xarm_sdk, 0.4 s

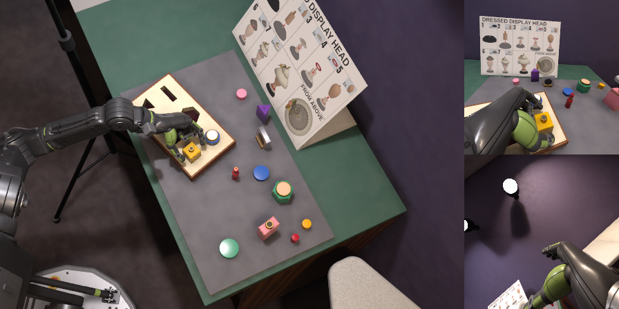R 403 -117 411, 19 98 -3, 95 -18 28, 96, tips 15 -12 123, 21 106 124, 4 106 125, -13 107 122, -28 104 102. L 388 485 85, 48 -42 -77, -66 -75 0, 36, tips 15 -11 124, 15 -79 126, 7 -45 65, -10 -42 58, -22 -41 52. Base. Camera 511 -65 1486, -1 36 -93, 99 12 3
right.set_servo_cartesian([402.7, -117.2, 410.8, 96.9, -73.9, 162.4])
right.set_gripper_position(850)
right.move_thumb(14.9, -12.0, 123.1)
right.move_index(21.1, 105.6, 124.2)
right.move_middle(3.9, 106.3, 125.3)
right.move_ring(-12.5, 106.7, 121.6)
right.move_little(-28.1, 104.3, 102.2)
left.set_servo_cartesian([388.4, 484.5, 85.0, -179.6, -39.4, -41.6])
left.set_gripper_position(317)
left.move_thumb(14.8, -11.2, 124.5)
left.move_index(14.6, -79.4, 125.8)
left.move_middle(6.7, -44.6, 65.2)
left.move_ring(-9.9, -41.8, 57.6)
left.move_little(-22.0, -40.7, 52.4)
base.move(0.0, 0.0, 0.0)

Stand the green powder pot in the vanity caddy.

right.set_servo_cartesian([402.8, -117.2, 410.9, 96.6, -73.9, 162.6])
left.set_servo_cartesian([459.4, 470.0, 119.2, -179.5, -41.3, -43.3])
left.set_gripper_position(456)
left.move_thumb(14.7, -1.8, 124.4)
left.move_index(14.8, -92.9, 125.5)
left.move_middle(6.7, -43.8, 73.4)
left.move_ring(-9.9, -41.2, 64.1)
left.move_little(-21.7, -39.9, 57.1)
base.move(0.2, 0.1, 0.0)
